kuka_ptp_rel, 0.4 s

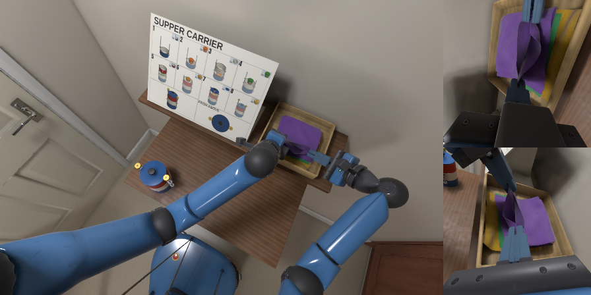R joints 17 32 81 57 -97 73, 666 -204 389, 35 77 -54, 84 0 54, 2. L joints -33 29 92 -19 -77 -63, 662 -83 393, 74 -11 -66, -67 0 -74, 2. Torso joints 841. Base. Camera 293 -51 1037, 36 17 -92, 47 -88 2

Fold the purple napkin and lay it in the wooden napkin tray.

R: PTP_REL {A1 0.03, A2 0.01, A3 -0.12, A4 -0.12, A5 -0.37, A6 0.21}
R: GRIP(3.0)
L: PTP_REL {A1 -0.07, A2 -0.32, A3 0.35, A4 -0.05, A5 -0.03, A6 0.06}
L: GRIP(3.2)
